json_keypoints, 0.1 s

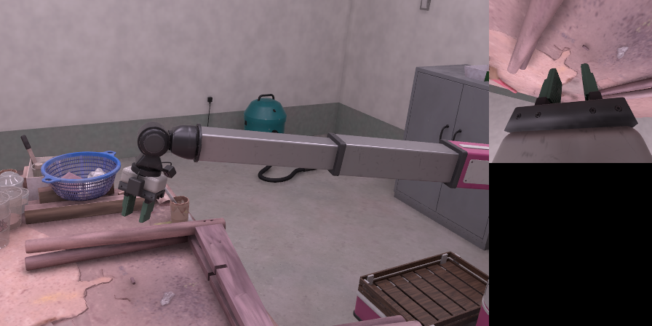R 214 1182 153, -4 25 -97, -70 -70 -16, 35. Camera -810 1428 707, 83 -42 -37, -44 -90 5
{"arm": {"points": [218.6, 1152.0, 269.4, 233.2, 1201.9, 157.8, 194.6, 1163.1, 149.1]}}

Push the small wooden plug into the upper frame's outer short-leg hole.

{"arm": {"points": [205.9, 1170.8, 258.5, 215.3, 1215.9, 144.3, 191.0, 1166.7, 136.3]}}
